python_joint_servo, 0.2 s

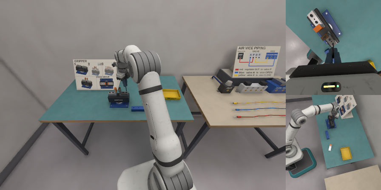R joints -7 34 75 0 70 143, 674 68 195, 0 -1 -100, 69 -73 0, 4. Torso joints 490. Base. Head -17 41. Camera 4 126 669, 72 -21 -66, -29 -96 0
arm.servo_j([-0.114, 0.601, 1.317, -0.007, 1.227, 2.500])
arm.gripper.move(0.004)
torso.move(0.490)
base.move(0.000, 0.000, 0.000)
head.move(-0.290, 0.722)

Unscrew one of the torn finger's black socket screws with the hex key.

arm.servo_j([-0.117, 0.609, 1.326, -0.007, 1.211, 2.503])
arm.gripper.move(0.000)
head.move(-0.290, 0.721)
